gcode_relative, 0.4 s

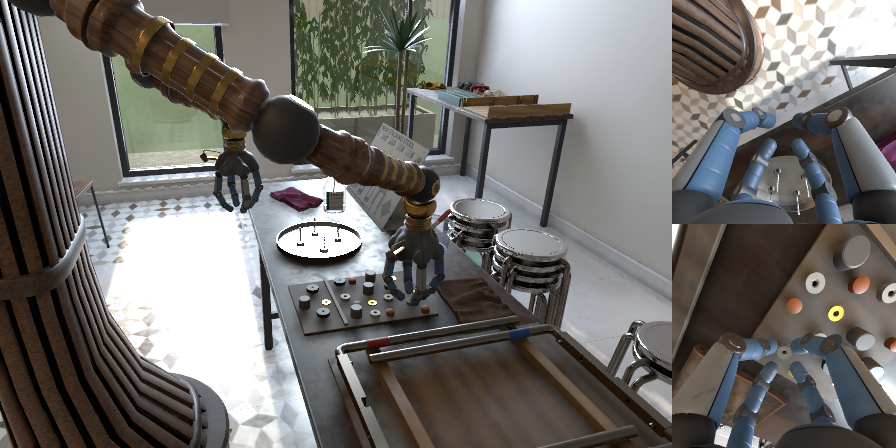R 764 -227 39, 0 0 -100, 16 99 0, 34, tips 0 -27 179, 26 0 179, 0 26 179, -26 0 179. L 397 289 109, 0 0 -100, -26 97 0, 40, tips 0 30 179, 30 0 179, 0 -30 179, -30 0 179. Base. Camera 306 -1192 685, 24 88 -40, 97 -26 1

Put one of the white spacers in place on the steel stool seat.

T1 G91 G1 X0.4 Y-0.1 Z-11.4 A0.0 B0.0 C0.0 S34.1
